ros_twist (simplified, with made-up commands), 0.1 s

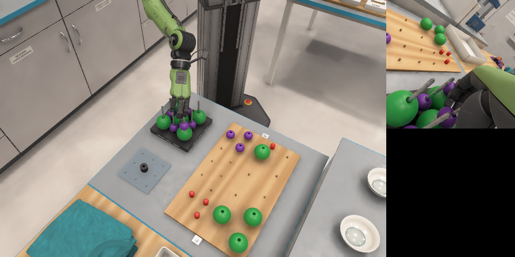R 398 -392 81, 9 -20 -97, 96 -25 14, 33, tips 15 23 124, 23 71 125, 7 71 125, -10 40 65. Base. Camera 1054 -571 843, -59 20 -79, 33 94 0

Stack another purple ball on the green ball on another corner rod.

twist: {linear: {x: 0.002, y: 0.004, z: 0.096}, angular: {x: -0.01, y: -0.01, z: -0.22}}
gripper: {position: 0.033}
thumb: {thumb_x: 0.000, thumb_y: 0.000, thumb_z: 0.000}
index: {index_x: 0.000, index_y: 0.000, index_z: 0.000}
middle: {middle_x: 0.000, middle_y: 0.000, middle_z: 0.000}
ring: {ring_x: 0.000, ring_y: 0.000, ring_z: 0.000}
cmd_vel: {linear: {x: 0.000, y: 0.000}, angular: {z: 0.00}}
